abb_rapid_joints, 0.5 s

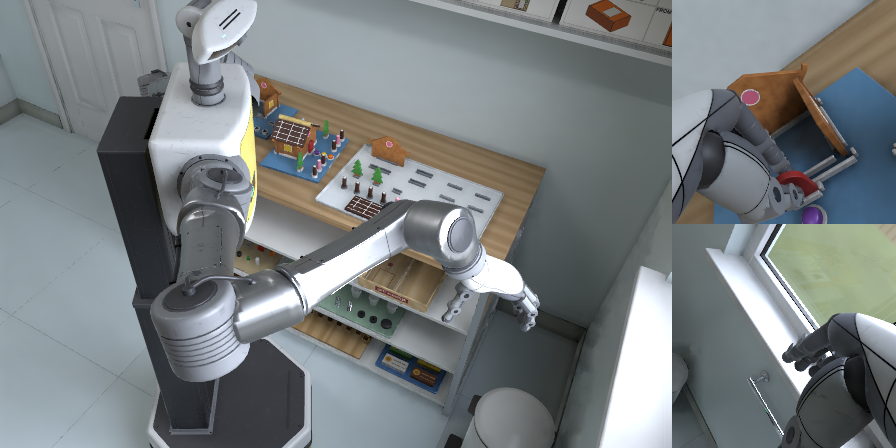R joints 78 107 -66 127 86 -61 46, 543 -443 496, 0 0 -100, 100 0 0, 104, tips 9 -10 133, 25 112 135, 7 113 135, -11 113 131. L joints -48 40 37 83 47 -34 22, 31 867 52, 3 5 -100, -48 -88 -6, 0, tips 16 -38 135, 17 -59 136, 7 -49 67, -11 -46 60. Torso joints 842. Base. Camera 251 -1039 1265, 5 72 -69, 100 -3 4
T_ROB_R: MoveAbsJ [78.2,107.4,-65.9,127.3,85.6,-61.1,45.7], vmax, fine, tool0;
T_ROB_R: g_MoveTo 103.7;
T_ROB_R: Set_thumb [8.8,-9.9,133.1];
T_ROB_R: Set_index [24.9,112.3,134.9];
T_ROB_R: Set_middle [6.5,112.7,135.3];
T_ROB_R: Set_ring [-11.4,113.1,131.3];
T_ROB_L: MoveAbsJ [-47.5,40.4,37.0,83.4,47.5,-33.6,22.3], vmax, fine, tool0;
T_ROB_L: g_MoveTo 0.0;
T_ROB_L: Set_thumb [16.5,-38.1,134.5];
T_ROB_L: Set_index [17.4,-59.4,136.3];
T_ROB_L: Set_middle [7.0,-49.1,67.2];
T_ROB_L: Set_ring [-10.7,-46.2,60.1];
Set_torso [842.4];
Set_base [0.0,0.0,0.0];

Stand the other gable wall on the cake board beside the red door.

T_ROB_L: g_MoveTo 15.5;
T_ROB_L: Set_thumb [15.2,-27.5,134.4];
T_ROB_L: Set_index [16.3,-72.5,135.9];
T_ROB_L: Set_middle [7.1,-48.1,73.4];
T_ROB_L: Set_ring [-10.8,-45.2,66.3];
